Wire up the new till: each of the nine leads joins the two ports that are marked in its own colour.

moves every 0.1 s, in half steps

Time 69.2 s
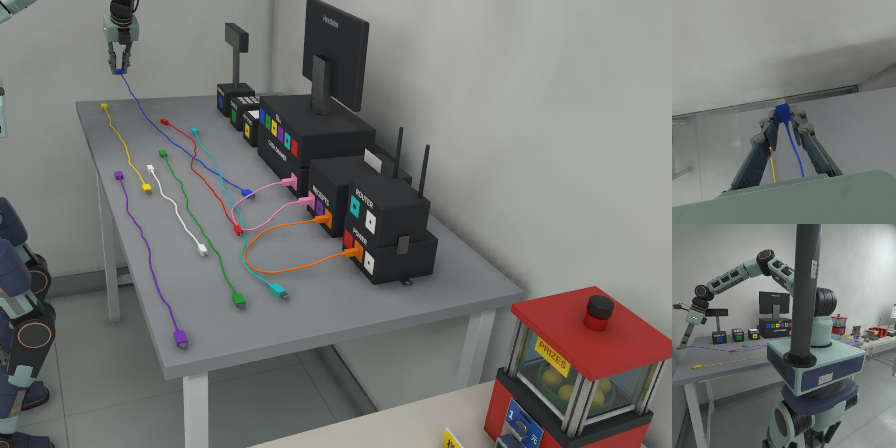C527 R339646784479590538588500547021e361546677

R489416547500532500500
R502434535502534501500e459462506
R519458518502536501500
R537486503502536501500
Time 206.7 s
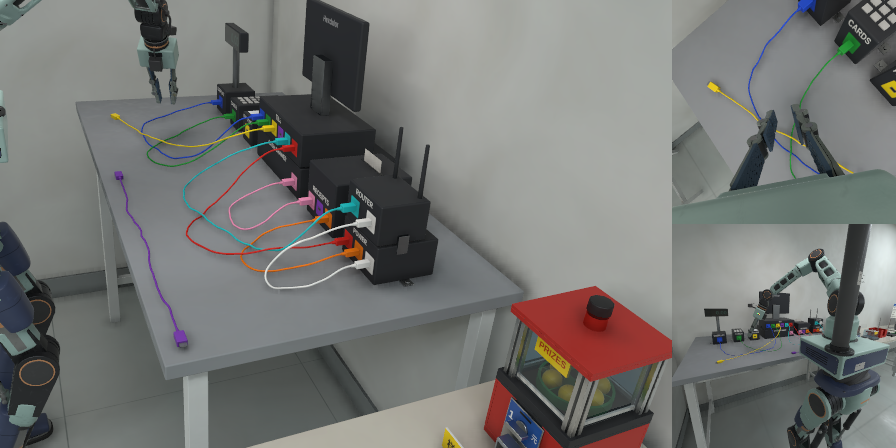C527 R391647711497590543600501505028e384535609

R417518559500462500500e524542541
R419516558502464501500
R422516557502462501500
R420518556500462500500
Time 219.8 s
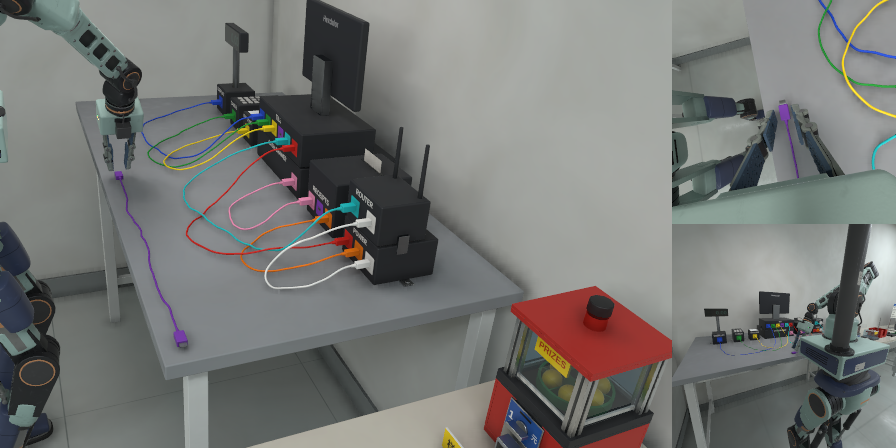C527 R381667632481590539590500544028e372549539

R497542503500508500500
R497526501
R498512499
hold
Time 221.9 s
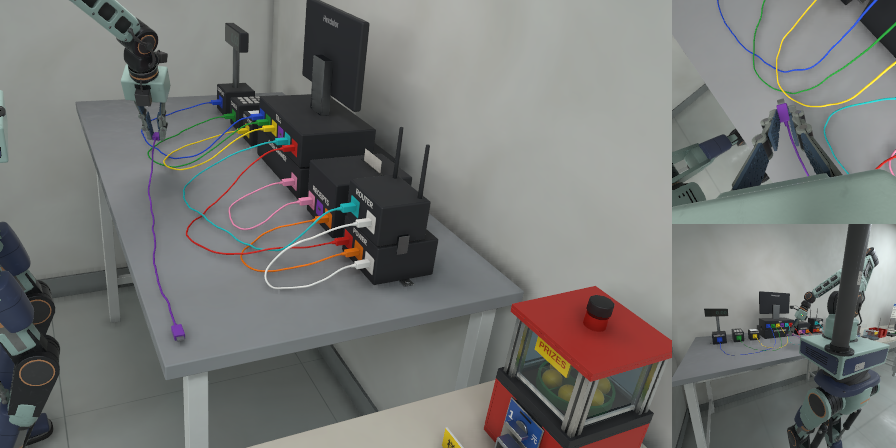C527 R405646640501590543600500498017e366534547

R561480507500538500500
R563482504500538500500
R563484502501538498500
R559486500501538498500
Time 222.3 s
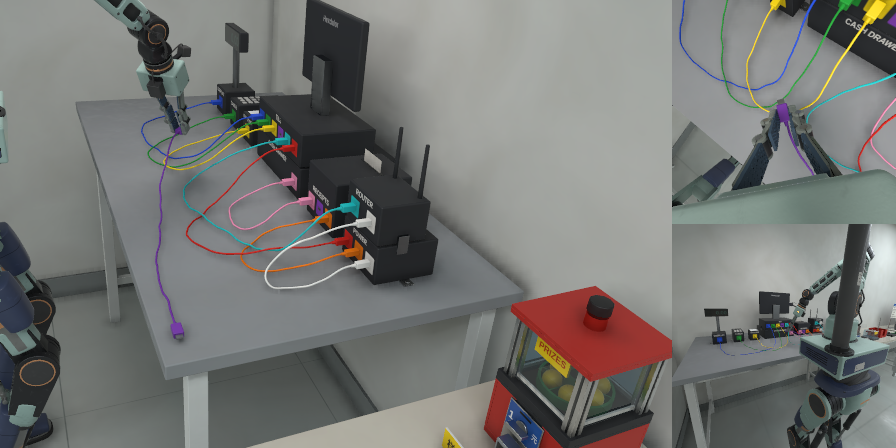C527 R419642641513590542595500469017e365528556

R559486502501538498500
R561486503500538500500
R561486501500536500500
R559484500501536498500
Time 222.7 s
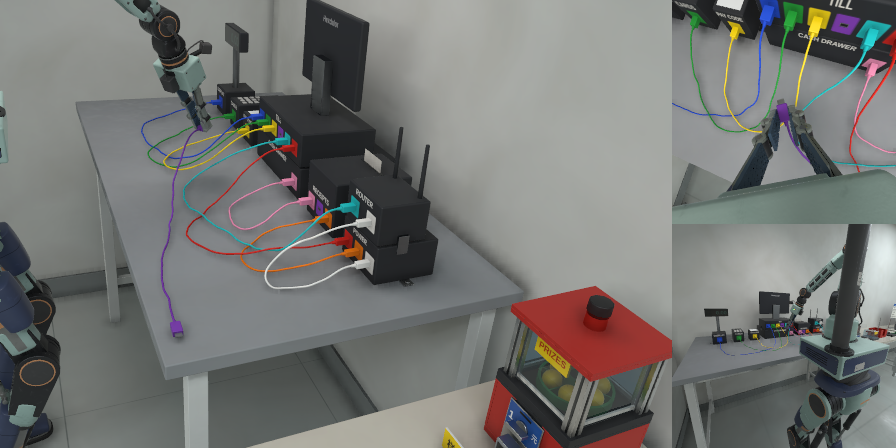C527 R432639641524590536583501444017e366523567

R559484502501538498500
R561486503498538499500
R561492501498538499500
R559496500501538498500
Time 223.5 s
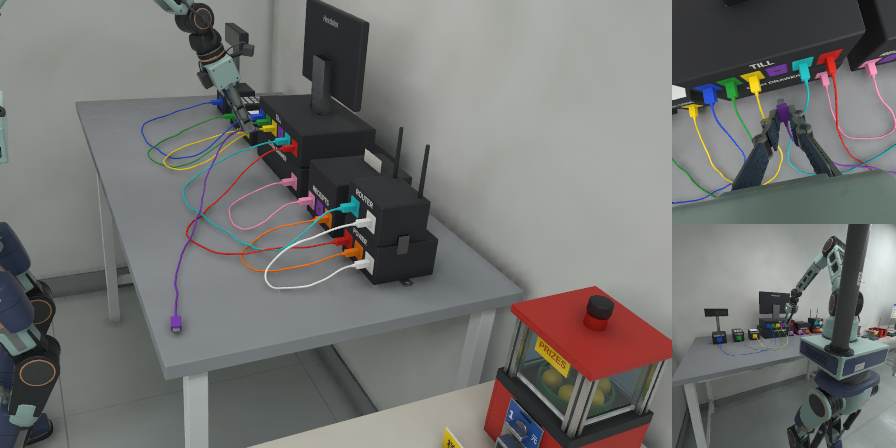C527 R459640643539590519543500410017e373523592

R533524514e532526512
R521512508e519516507
R511502504e508508503
R505500504e504504501
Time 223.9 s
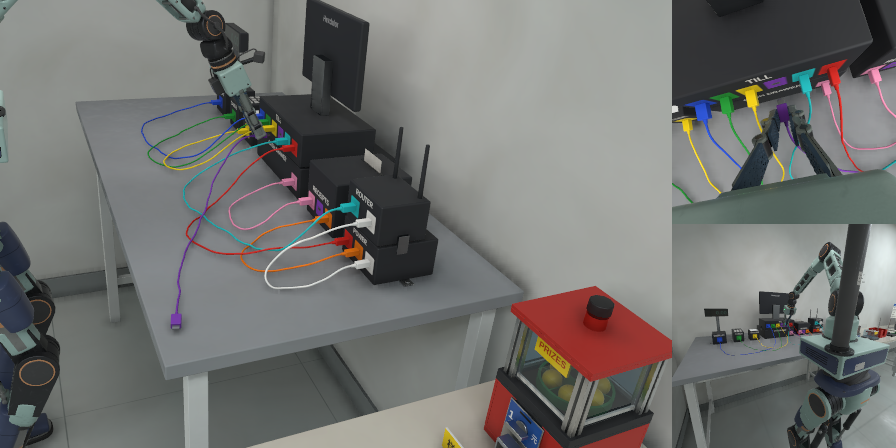C527 R465643645540590518541500409017e378527593

Re502502501
hold
R500500500
hold
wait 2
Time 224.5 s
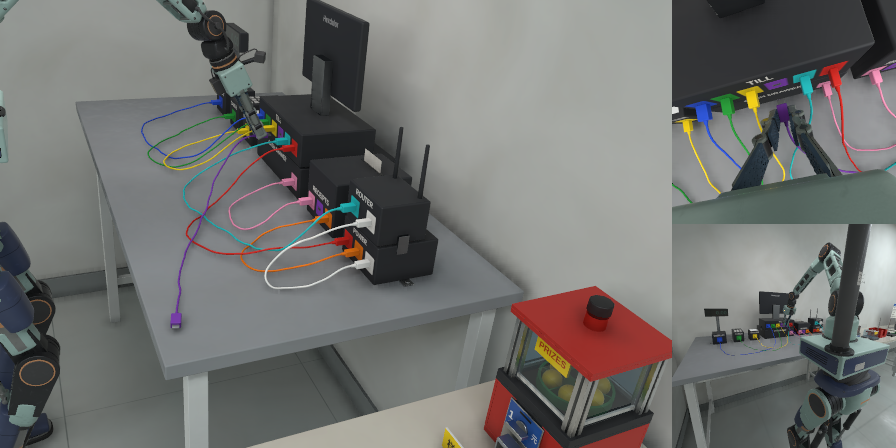C527 R465643645540590518541500409017e378527593

R513502505499502502500
R524502511
R527502514499502502500
R522502510
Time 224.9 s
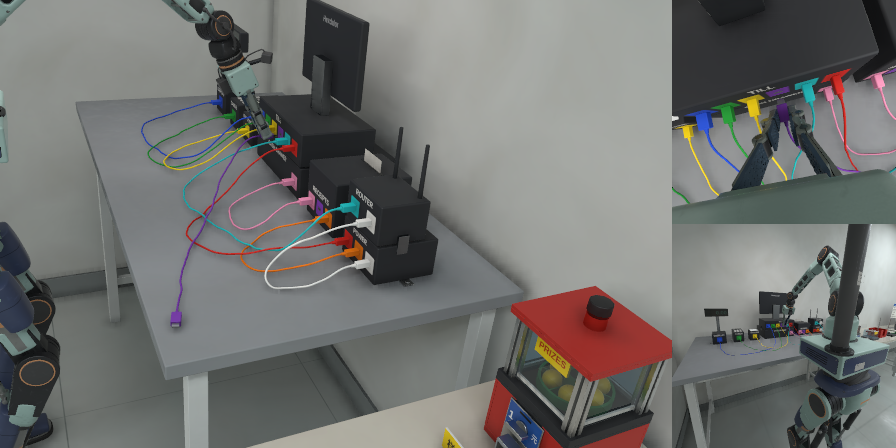C527 R469644647539590517540500408017e381530594

R519500507
R517500506501500498500
R514498507
R516500508501500496500
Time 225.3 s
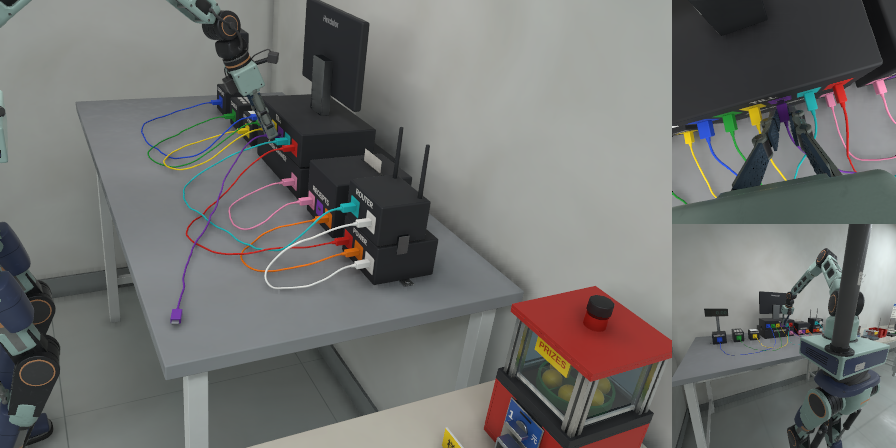C527 R472644648539590517540500408017e383533595

hold
hold
R511500504
R513500505
R521500508
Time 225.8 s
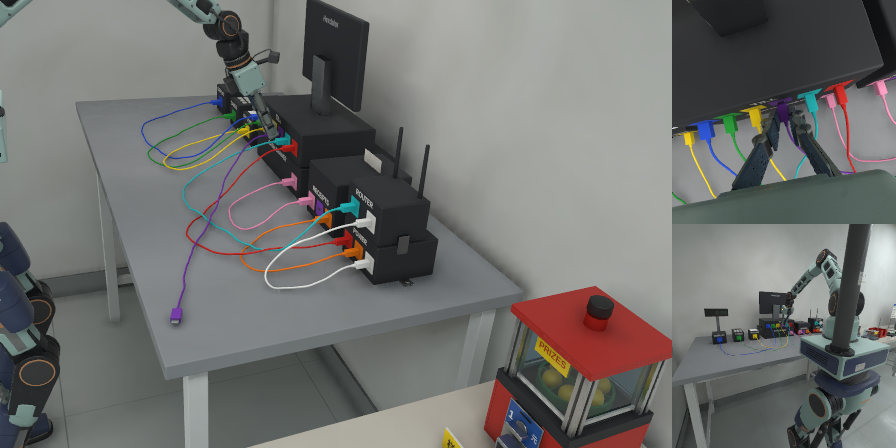C527 R472644649539590517540500408017e384533595

R526500511502500494500
R524500511503500492500
R517500506
R509500503503500497500
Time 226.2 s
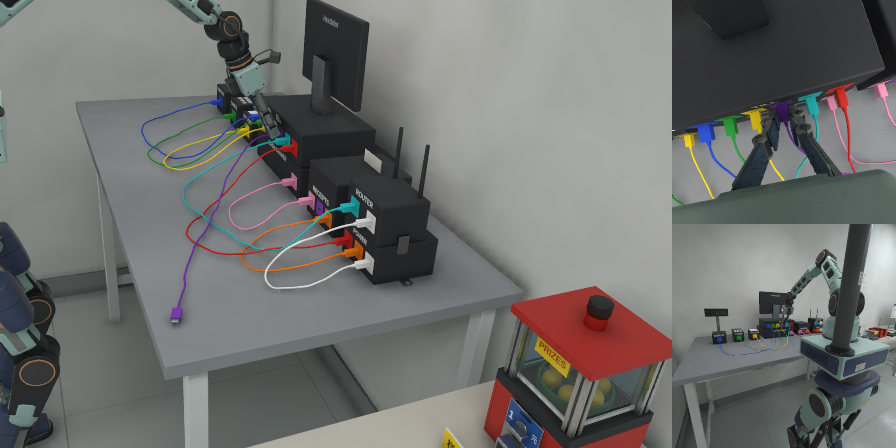C527 R473644649540590517540500408017e384534596

R500498500500500500500
R498498499
R498500499500500500500
hold
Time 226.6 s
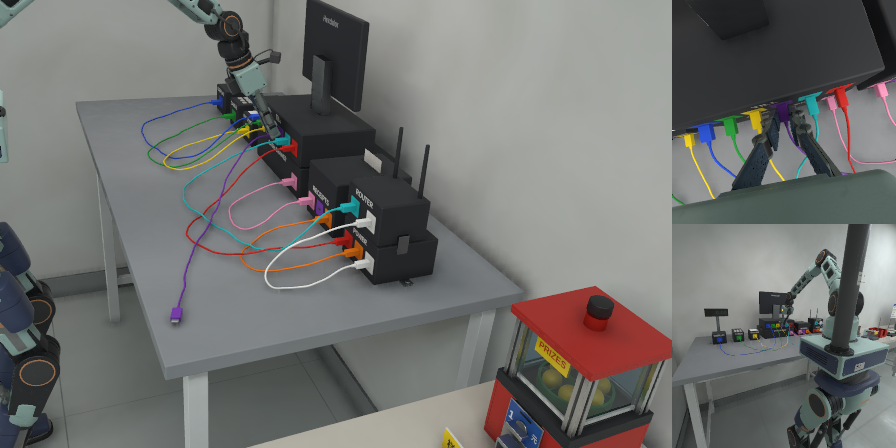C527 R473644649540590517540500408017e384533596

hold
hold
R498500499499500502511
hold
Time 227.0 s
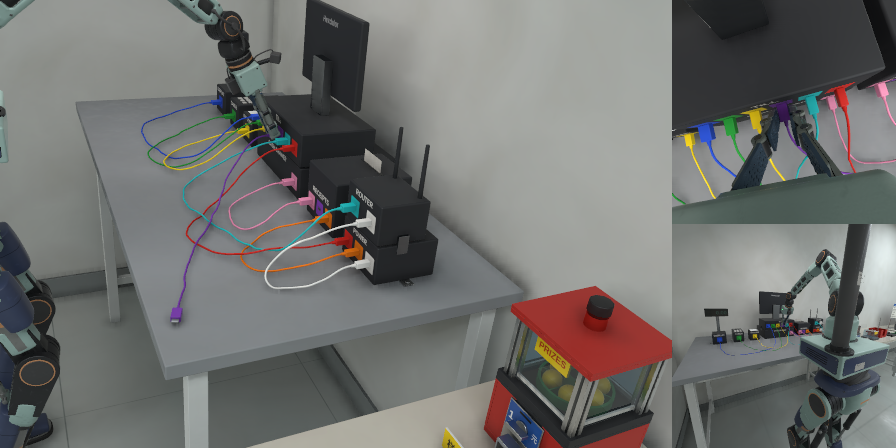C527 R473644649539590517540500408023e384533595

hold
hold
R499494497
R490476492
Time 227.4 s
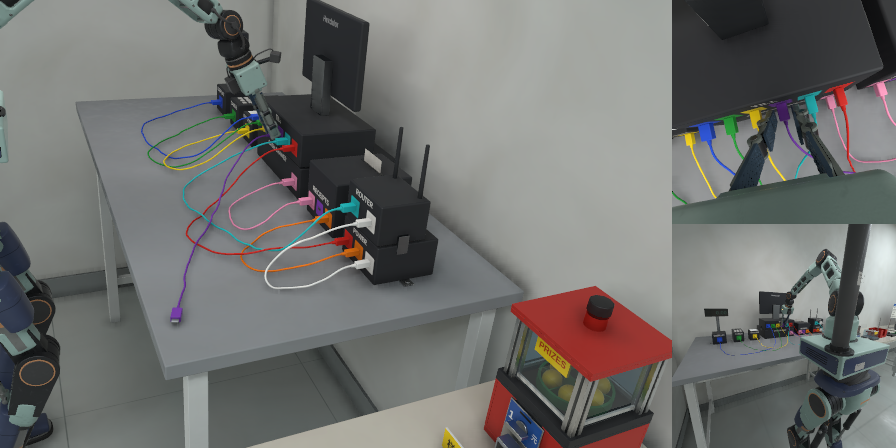C527 R473643648539590517540500408028e384533595

R481458482500504500500
R477462451500516500500
R478478420500528500500
R481496401500534500500
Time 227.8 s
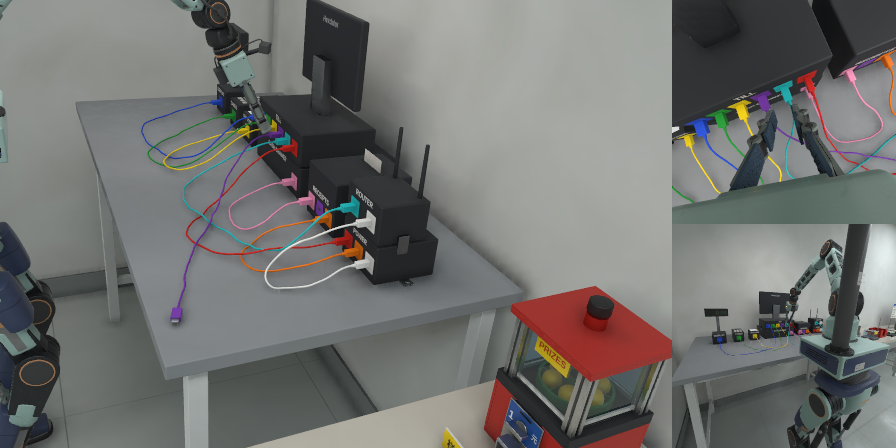C527 R468636635542590511526500403028e376525593

R485506396500536500500
R486512393500538500500
R487514391500538500500
R485514395500538500500
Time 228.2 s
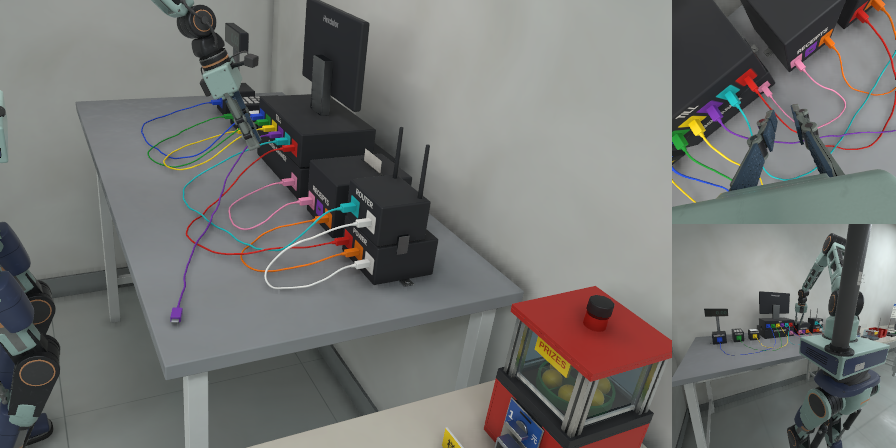C527 R464639612543590500498501400028e370520592

R483516394499538502500
R483516394499538502500e496496494
R484516392498538499500e498498493
R485516395498538499500e501502496
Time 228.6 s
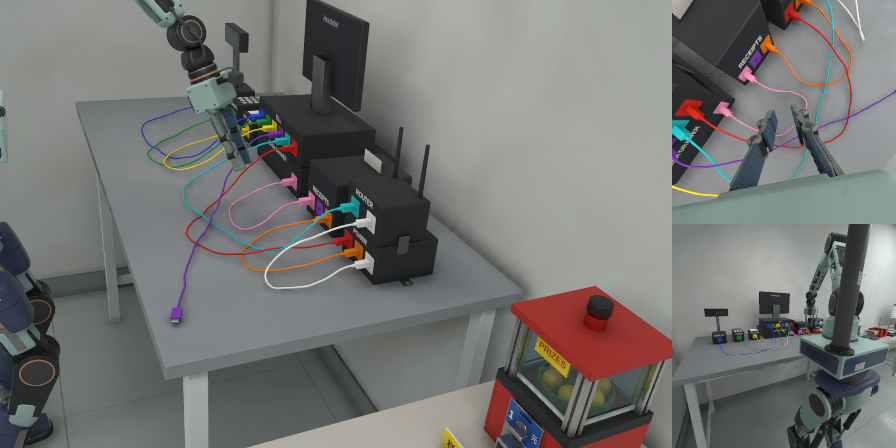C527 R461642588541590487469501405028e368519591

R485516395499538502500
R484516392499538502500
R484516392498538499500
R483516394498538499500
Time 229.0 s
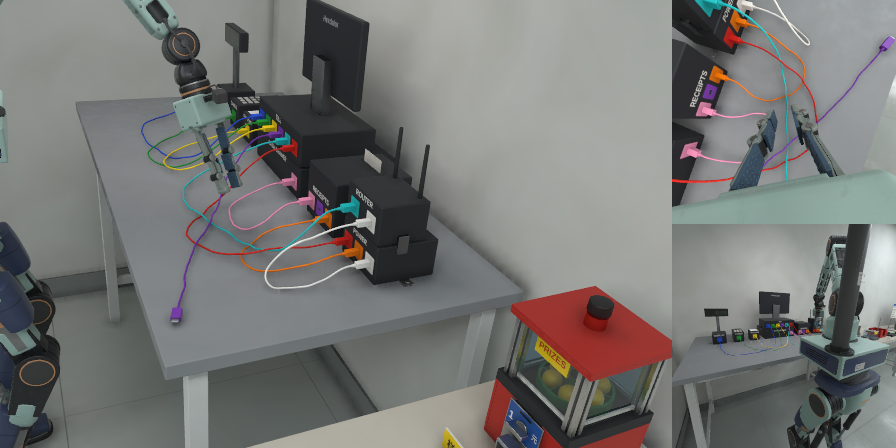C527 R457646565536590476443500418028e370520589

R485516395500538500500
R484516392500538500500
R483516394498538499500
R485514395498538499500
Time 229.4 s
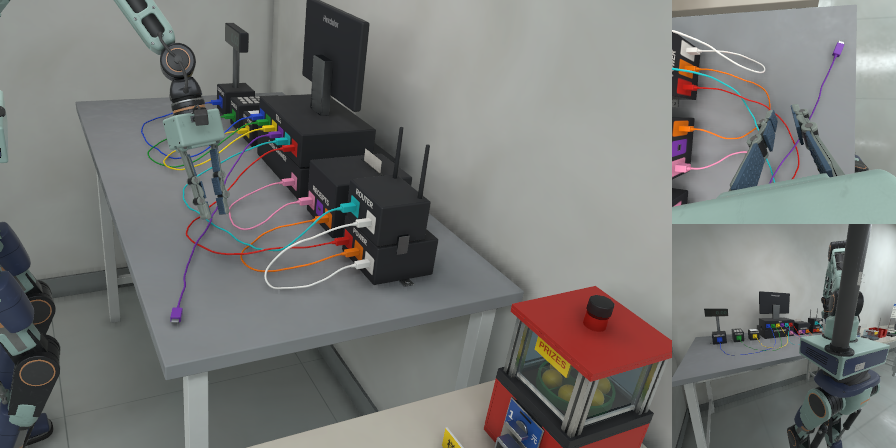C527 R453649542527590466422500438028e374524584

R485516396500538500500
R482516393500538500500
R482516391498538499500e523532460
R483516394498538499500
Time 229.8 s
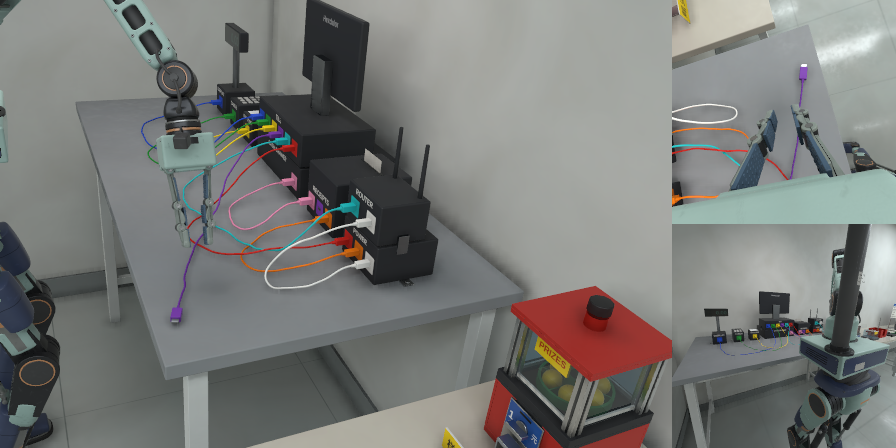C527 R450653518516590460407500464028e379530576

R485516396500536500500
R483518400500536500500
R485522407498534499500
R490530435498522499500
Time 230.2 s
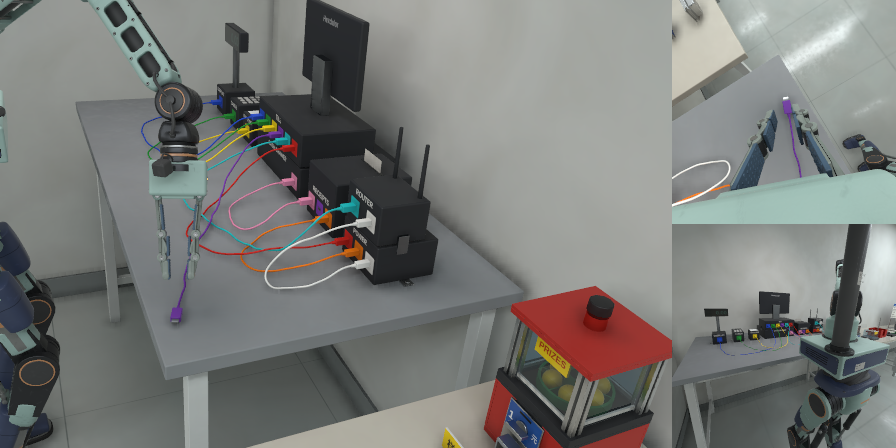C527 R446657497505590457401500489028e384540567

R494536464498512499500
R498528489
R501514498
hold
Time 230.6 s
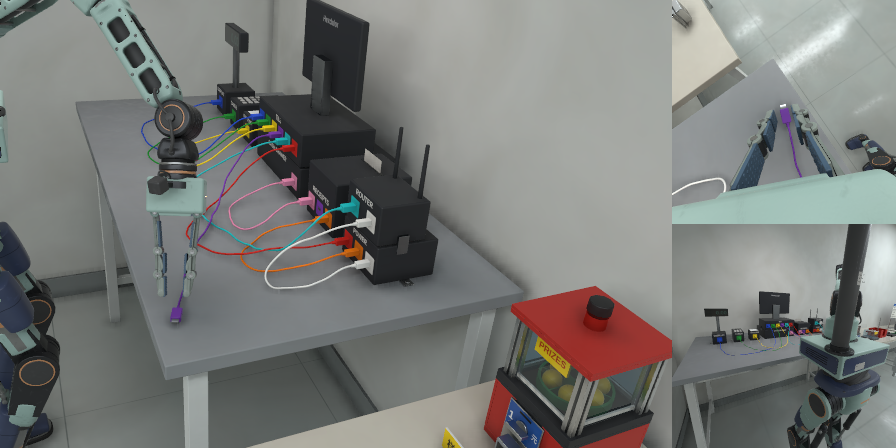C527 R446663494503590457400500492028e387545565

R502502501
hold
hold
R501516503
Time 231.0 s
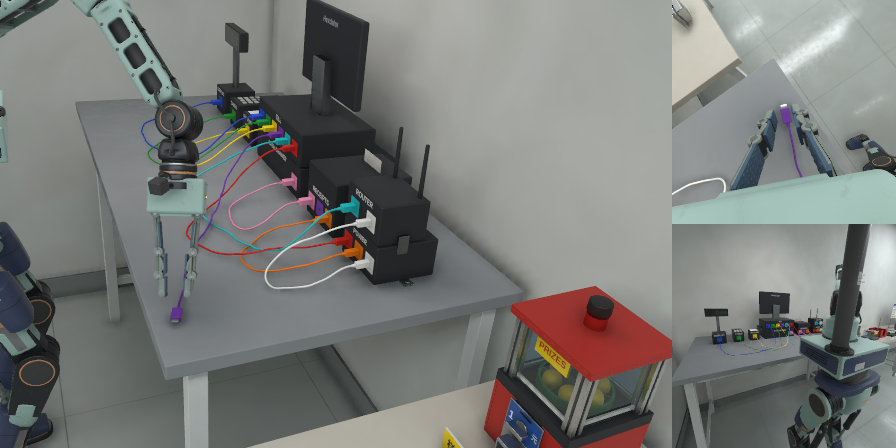C527 R446663494504590457400500492028e387546565

R501532504
R502540505
R502536505
R501526504
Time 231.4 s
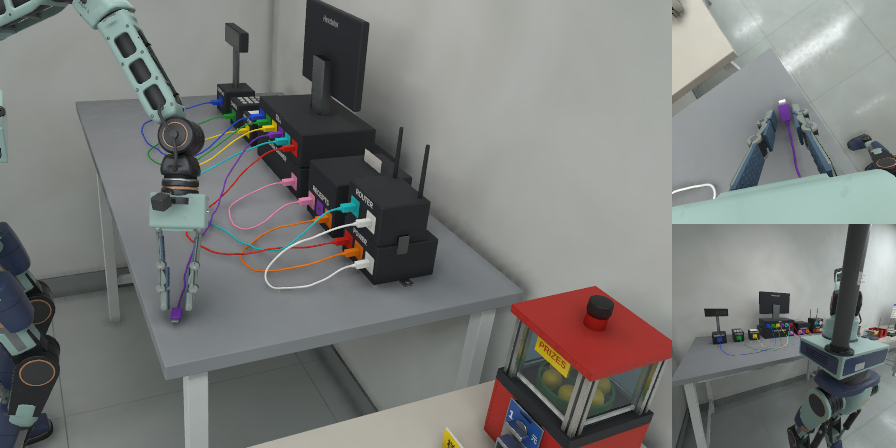C527 R446671495503590457400500492028e390550565

R499516502
R500506500
hold
R500500500
hold
R500500500500502500472
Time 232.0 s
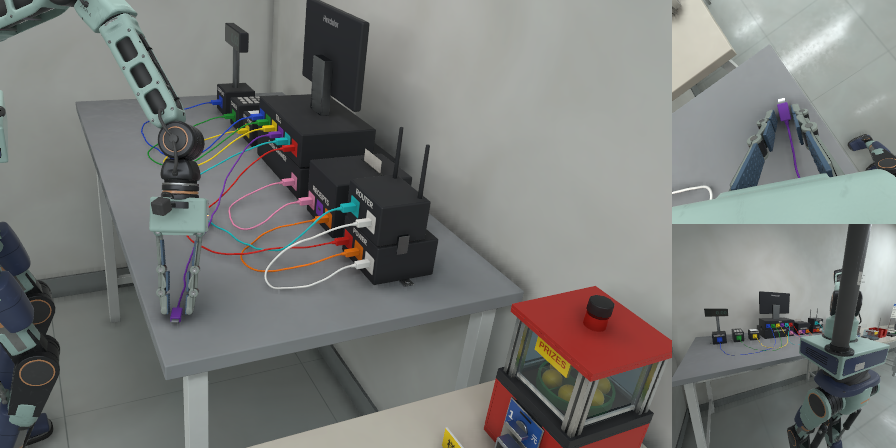C527 R446672495504590457400500492028e391551565

hold
hold
hold
hold
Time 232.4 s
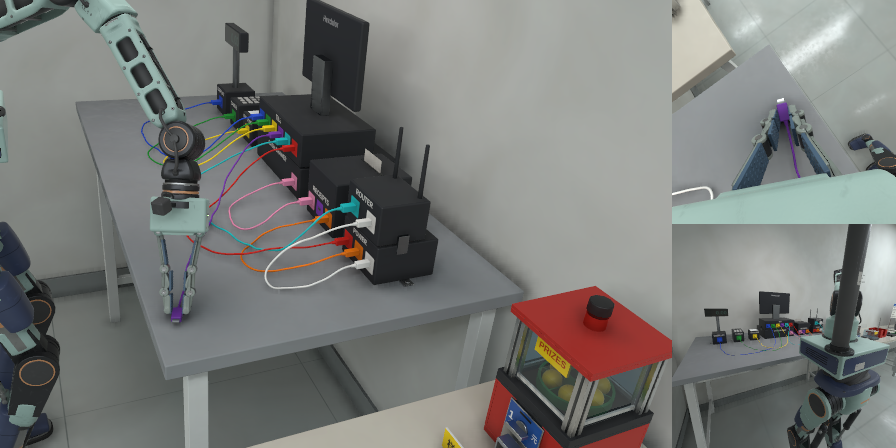C527 R446672495503590456400500493017e391552565

hold
R500496500
R500474500500498500500
R502448505500494500500
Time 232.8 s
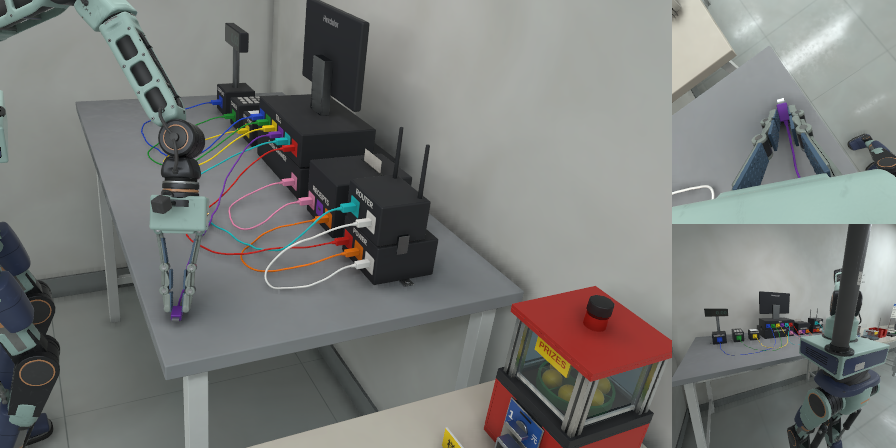C527 R446670495504590456400500492017e390550565

R510440525500484500500
R520448545500474500500
R524462556499466502500
R528470557499462502500e474464507
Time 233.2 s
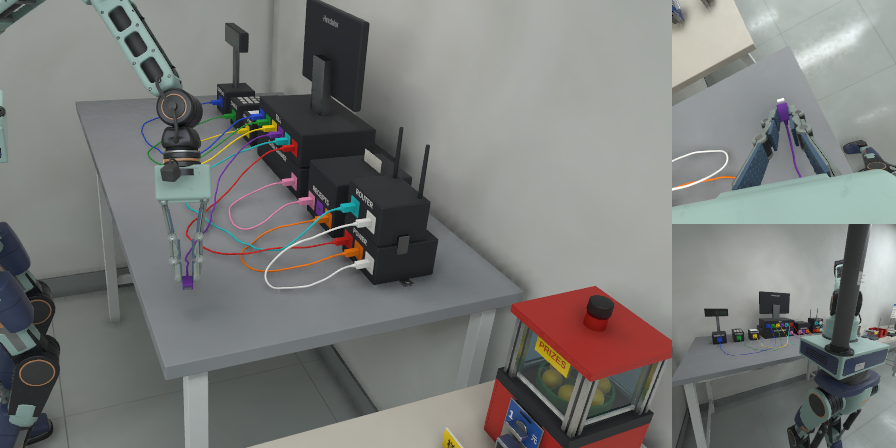C527 R450659504511590458403500474017e385540569

R526474556502464501500e474468501
R525476554502464501500e477470504
R526476556500464500500e478472503
R526476558500464500500e477474500
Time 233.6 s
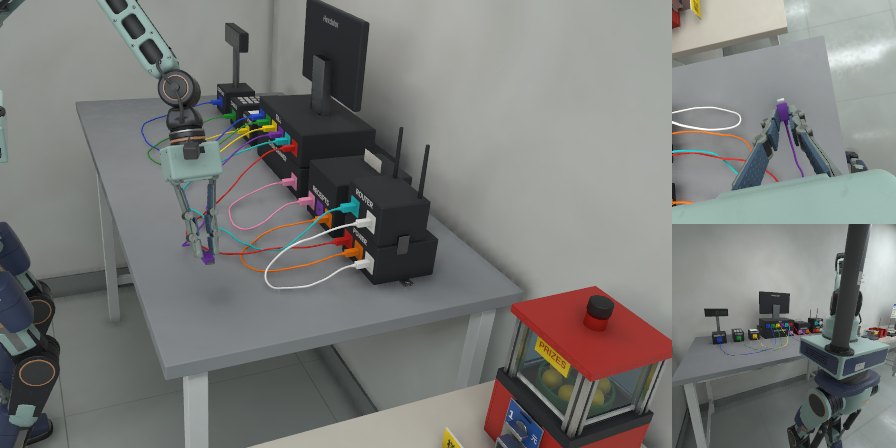C527 R456653516523590462415500448017e380533570

R524476556502464501500
R524476556502464501500
R524476558500464500500
R524476558500464500500
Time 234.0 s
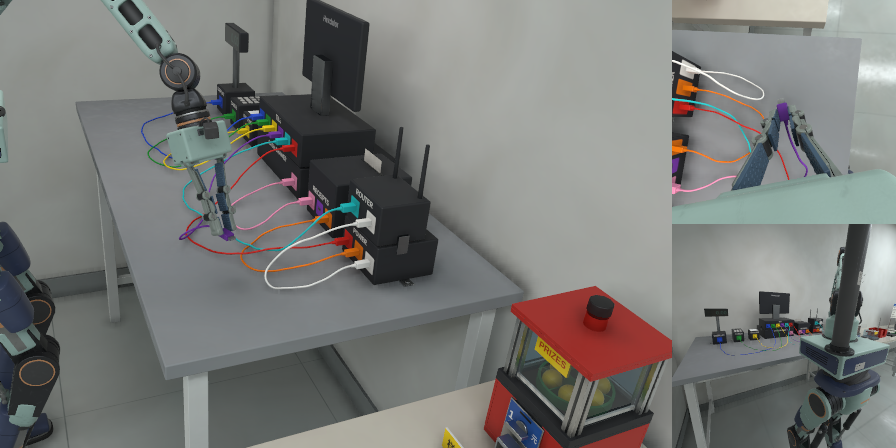C527 R461648529532590470432500426017e375528570

R524478556500464500500
R524476556500462500500
R526476558502462501500
R526476558502464501500
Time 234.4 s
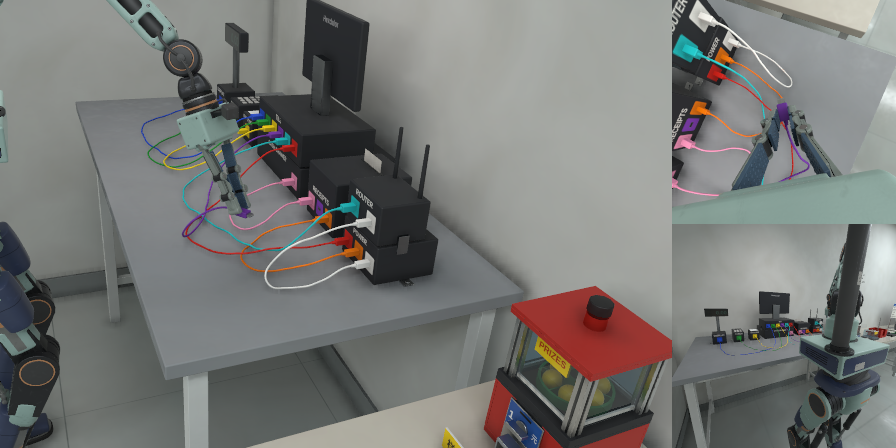C527 R467643542539590481456499410017e371526567

R524480556500464500500
R524486556501464498500
R524498556503464499500
R526512556502462501500
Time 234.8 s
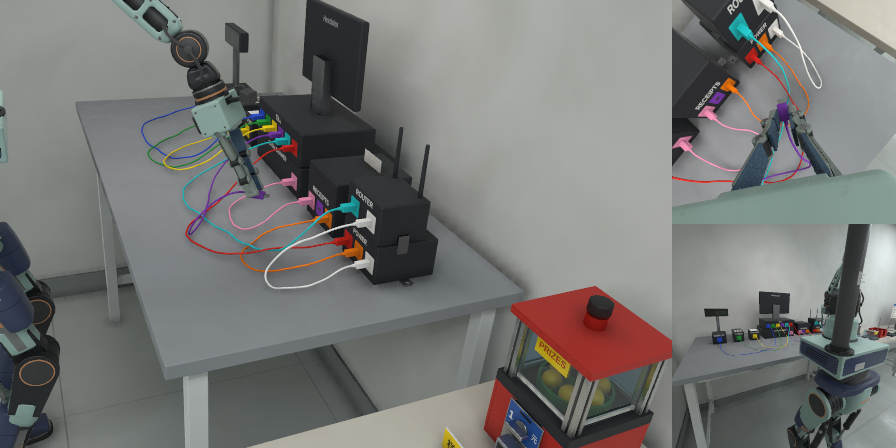C527 R472640554543590492482500402017e370527563

R526526556500462500500
R524536558500464500500
R524542558501464498500
R524544558501464498500
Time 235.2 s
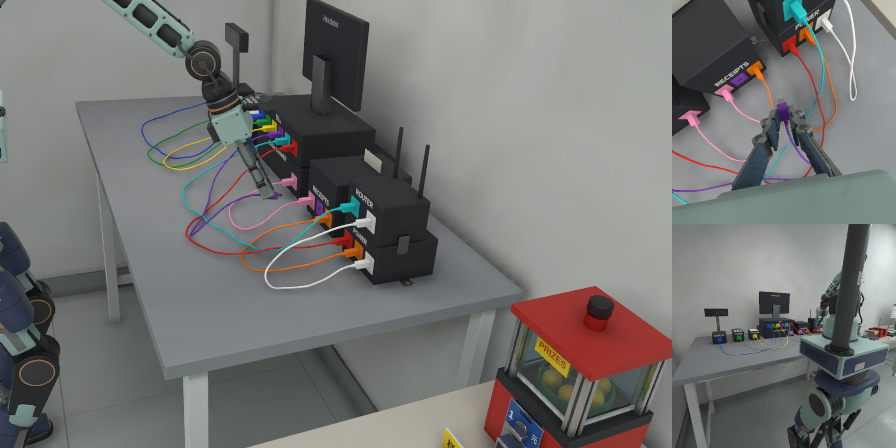C527 R478647567543590505511500401017e375535557

R524542558500464500500
R524544558500464500500e530560475
R530550551500470500500e537566481
R534554542501478498500
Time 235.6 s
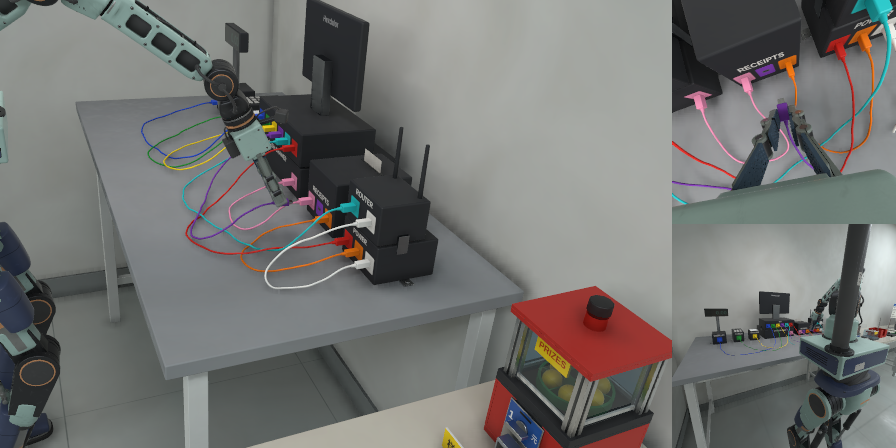C527 R484657579540590516536500407017e382548553

R533546531501488498500
R531532520
R524516511500500500500
R515504505
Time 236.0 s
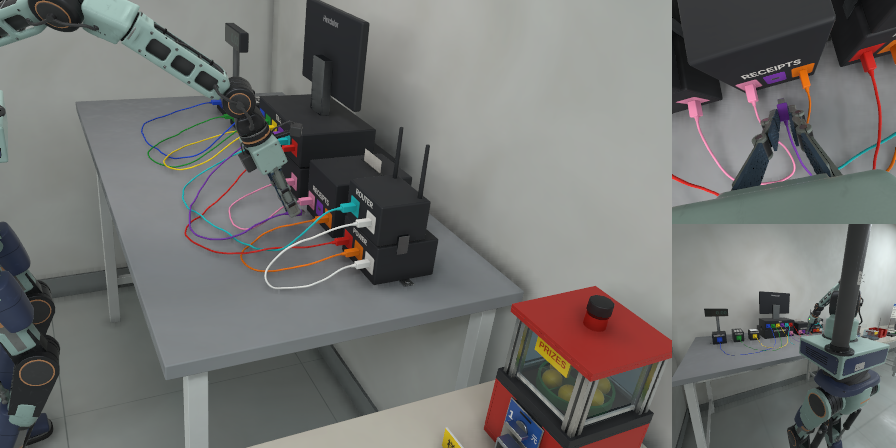C527 R491664584539590518541501409017e389557554

R508498503
hold
R502500501
hold
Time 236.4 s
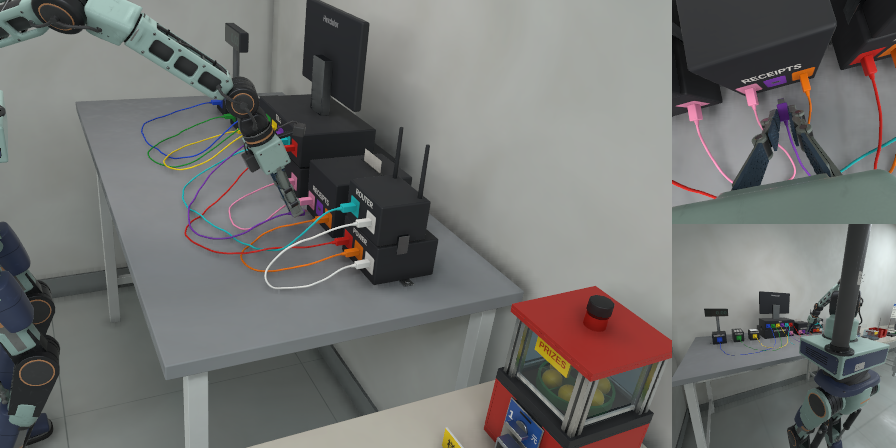C527 R492664585540590518541500409017e389558555

hold
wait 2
R512500507
R527498514502498501500
R529498515
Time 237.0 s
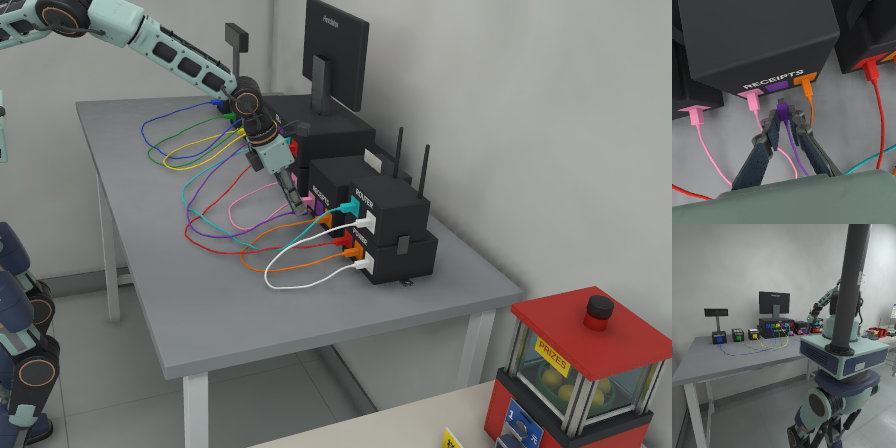C527 R494664586539590519542501409017e391560556

R524500511
R518500509501500498500
R517500506
R515500505501500498500
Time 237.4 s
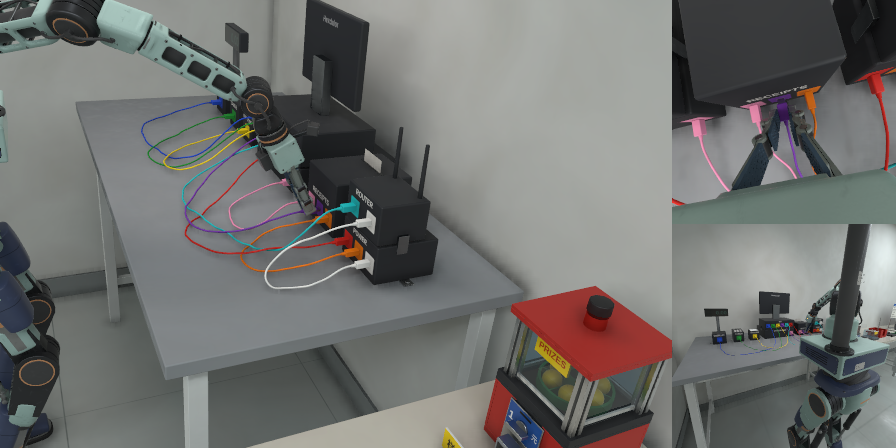C527 R499664588539590520542502409017e393564558

R514500507
R514500507
R511500506501500496500
hold
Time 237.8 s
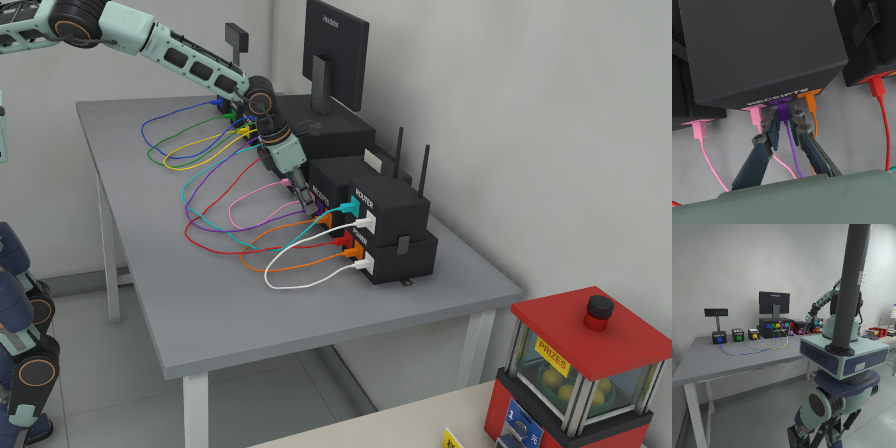C527 R500664588539590520542502409017e394565559

hold
R518498509
R526498511502500494500
R526500511
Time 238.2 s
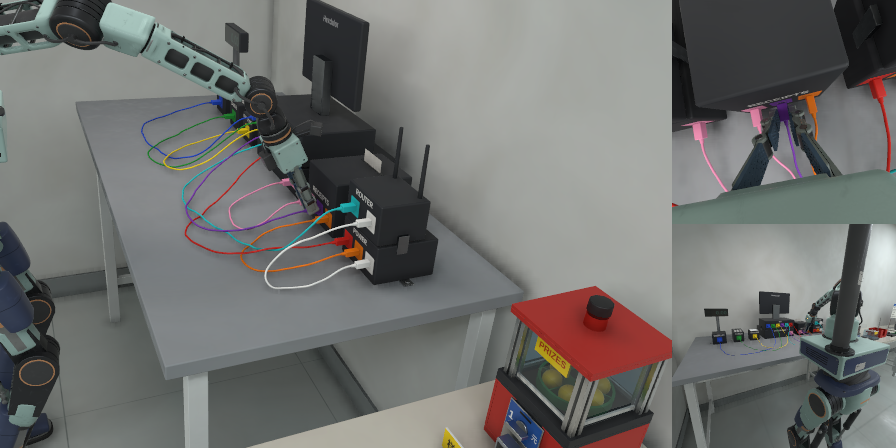C527 R501664589539590520542502409017e395566560

R516500508503502492500
R508500503501500496500
R498498499500500500500
R496498499
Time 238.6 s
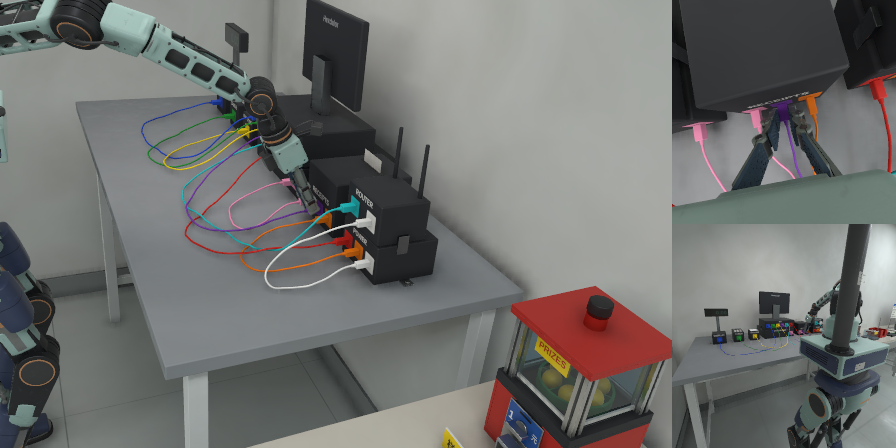C527 R501664589539590520542502409017e394565559

hold
hold
R498498499499500502511
hold
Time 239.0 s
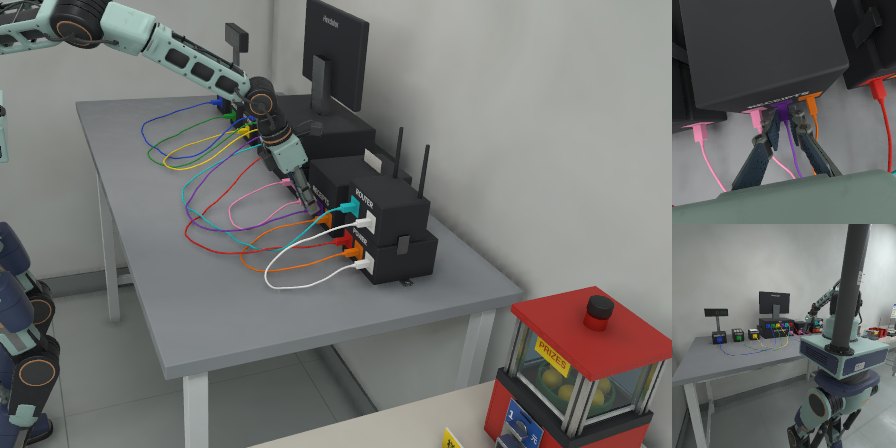C527 R501664589539590520542502409018e394565560

hold
hold
R495488496
R484466492
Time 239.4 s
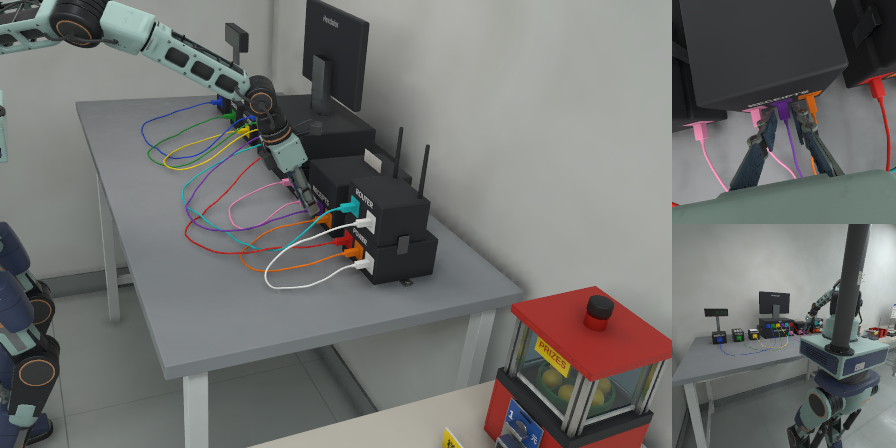C527 R500663589539590520542502409028e394564559

R468448484
R451442478
R437444473e445436463
R429444468
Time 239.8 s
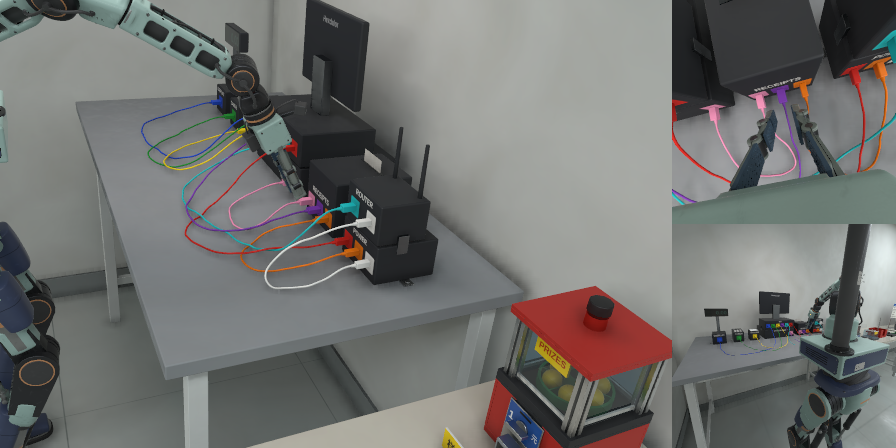C527 R490651584540590519542501409028e384551554

R424446464
R423448466
R432454471
R447464476
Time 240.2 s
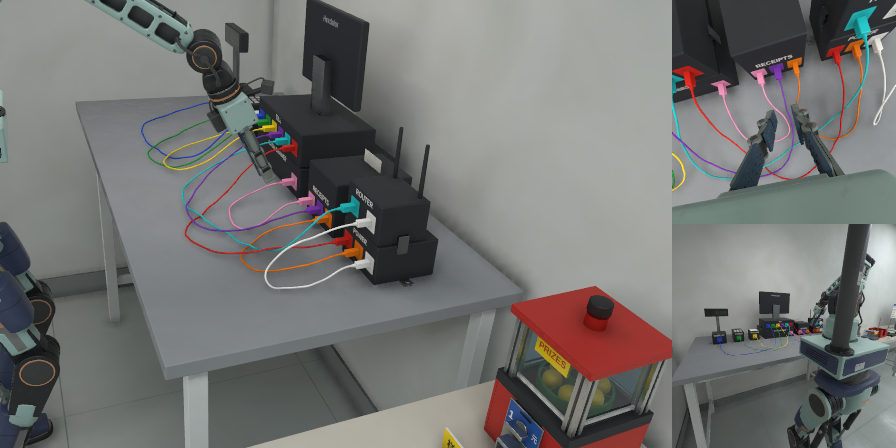C527 R474640577540590519542501409028e369537548

R466478483
R482488491
R493494495
R498498499
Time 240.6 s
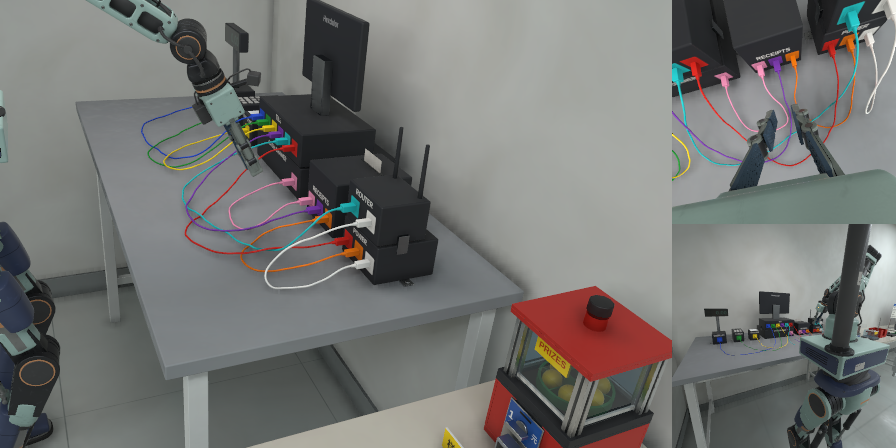C527 R469636574539590520542501409028e364533546

hold
hold
R499472502500500500540
R500440500500500500540
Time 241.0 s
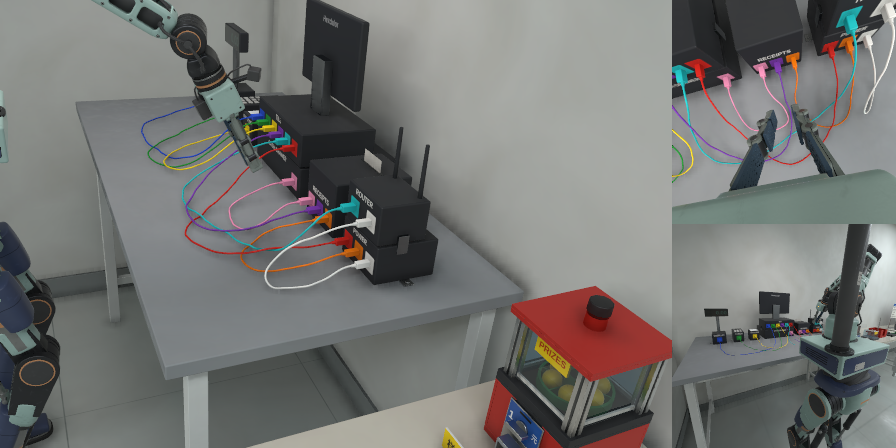C527 R469632575539590520542502409031e363532547

R498416499500500500540
R498416499500500500540e475478506
R500430500500500500540
R503450499500500500540
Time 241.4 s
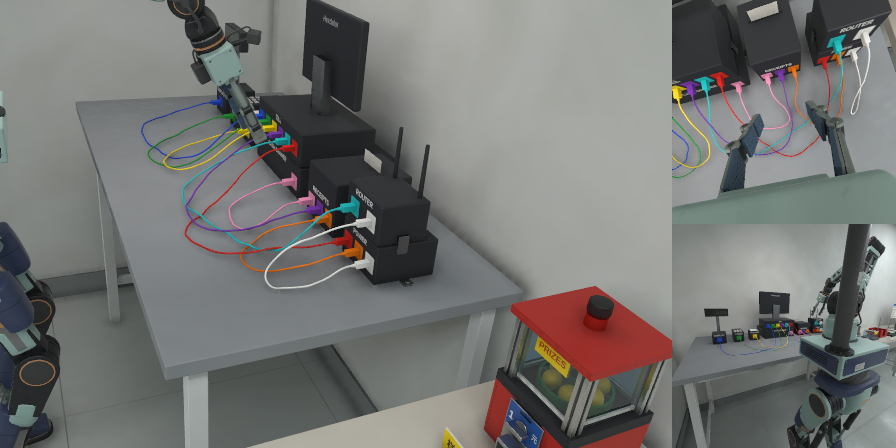C527 R468615574540590519542501409083e358527549

R502476501500500500540
R502494501500500500540
R500502500502500501534
hold
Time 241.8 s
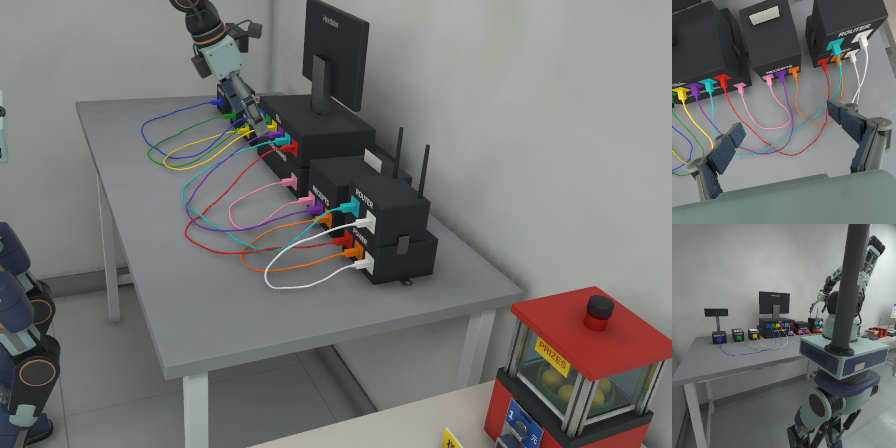C527 R469614574539590520542502409138e357526549

hold
hold
hold
hold
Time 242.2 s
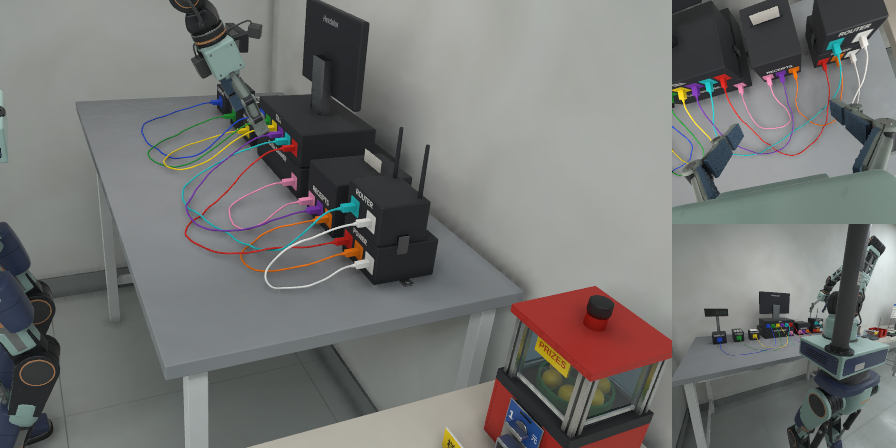C527 R469614574539590520542502409138e357526549

hold
hold
hold
hold
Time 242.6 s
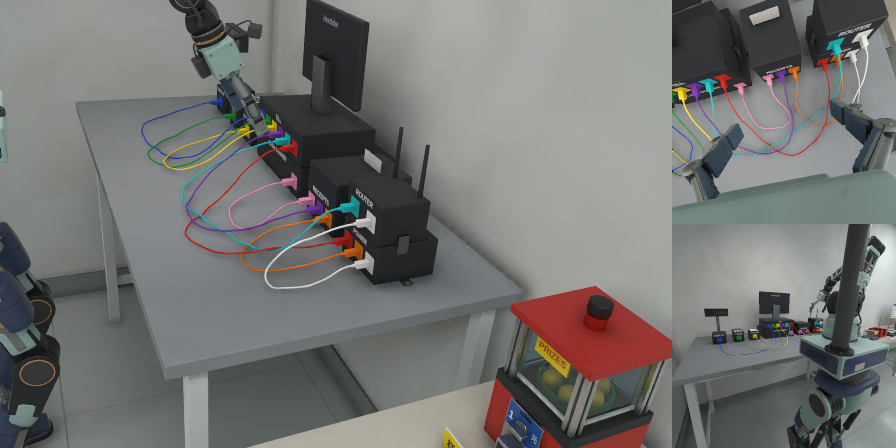C527 R469614574539590520542502409138e357526549

done
